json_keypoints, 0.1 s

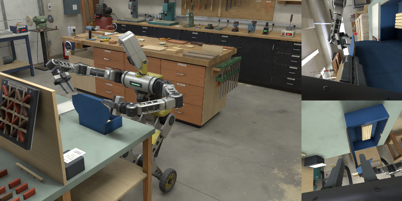R 549 -186 1023, -2 71 -70, -100 0 3, 34. L 518 103 1009, -1 -100 1, 36 -1 -93, 2. Base. Camera 1608 1257 1650, -74 -56 -37, -60 80 1
{"right": {"points": [550.9, -271.8, 1106.8, 575.5, -186.2, 1022.0, 521.7, -186.2, 1023.5]}, "left": {"points": [518.8, 223.1, 1008.7, 521.7, 103.0, 999.2, 513.9, 103.2, 1019.6]}, "base": [0.0, 0.0, 0.000]}

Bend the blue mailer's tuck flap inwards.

{"right": {"points": [550.8, -271.7, 1106.6, 575.7, -186.4, 1021.6, 521.9, -186.3, 1023.0]}, "left": {"points": [518.3, 224.1, 1022.1, 517.5, 104.2, 1011.5, 517.1, 104.1, 1032.0]}, "base": [-0.2, 0.0, 0.000]}
